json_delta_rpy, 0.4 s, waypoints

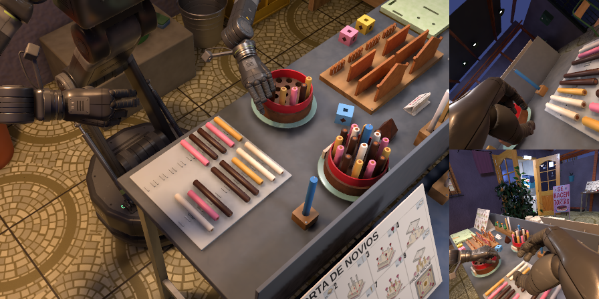R 411 -248 1157, -15 78 -61, 88 39 28, 24, tips 15 27 124, 23 66 126, 7 66 125, -10 40 66, -21 39 60. L 487 106 919, 59 -9 -81, -68 49 -55, 11, tips 15 -28 124, 15 -66 125, 7 -44 74, -10 -41 66, -21 -39 60. Base. Camera 1104 -602 1932, -45 42 -79, 68 73 0

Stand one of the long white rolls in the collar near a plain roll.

{"right": {"position": {"x": -0.1, "y": 0.0, "z": 0.0}, "thumb": {"thumb_x": 0.0, "thumb_y": 0.1, "thumb_z": 0.0}, "index": {"index_x": 0.0, "index_y": 0.1, "index_z": 0.0}, "middle": {"middle_x": 0.0, "middle_y": -0.7, "middle_z": -0.2}, "little": {"little_x": 0.2, "little_y": 0.0, "little_z": 0.1}}, "left": {"position": {"x": 7.6, "y": -23.3, "z": -26.8}, "rotation": {"roll": 18.6, "pitch": -5.2, "yaw": -19.7}, "grip": 0.11, "thumb": {"thumb_x": -0.1, "thumb_y": -0.1, "thumb_z": 0.0}, "index": {"index_x": -0.2, "index_y": 0.3, "index_z": -0.1}, "middle": {"middle_x": -0.1, "middle_y": -0.1, "middle_z": 0.2}, "ring": {"ring_x": 0.0, "ring_y": 0.0, "ring_z": 0.2}, "little": {"little_x": -0.1, "little_y": -0.4, "little_z": -0.1}}, "base": {"forward": -0.1, "left": 0.1, "turn_left": 0.0}}
